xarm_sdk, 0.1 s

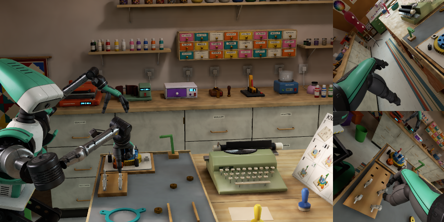R 454 -121 100, 0 0 -100, 0 100 0, 9, tips 15 30 124, 15 65 126, 6 43 74, -10 40 66, -22 39 59. L 418 431 200, 0 -1 -100, -100 0 0, 96, tips 15 12 123, 21 -106 124, 4 -106 125, -13 -107 122, -28 -104 102. Base. Camera 527 -1713 701, 7 97 -23, 100 -8 -2
right.set_servo_cartesian([453.6, -121.3, 100.4, -180.0, -0.3, 179.8])
right.set_gripper_position(82)
right.move_thumb(14.8, 29.7, 124.5)
right.move_index(14.9, 65.0, 125.8)
right.move_middle(6.2, 43.0, 73.8)
right.move_ring(-9.7, 40.1, 65.8)
right.move_little(-21.5, 39.2, 59.4)
left.set_servo_cartesian([418.1, 430.7, 200.2, 179.9, -0.5, -90.0])
left.set_gripper_position(850)
left.move_thumb(15.1, 12.0, 123.1)
left.move_index(21.1, -105.7, 124.2)
left.move_middle(4.0, -106.2, 125.3)
left.move_ring(-12.5, -106.9, 121.6)
left.move_little(-28.1, -104.4, 102.2)
base.move(0.0, 0.0, 0.0)

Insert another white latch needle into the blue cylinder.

right.set_servo_cartesian([453.9, -121.2, 94.0, -180.0, -0.2, 179.8])
right.set_gripper_position(85)
right.move_thumb(14.9, 29.6, 124.5)
right.move_index(14.8, 64.7, 125.8)
right.move_middle(6.5, 43.2, 73.4)
right.move_ring(-9.8, 40.7, 64.9)
right.move_little(-21.2, 39.1, 58.9)
base.move(0.0, 0.1, 0.0)
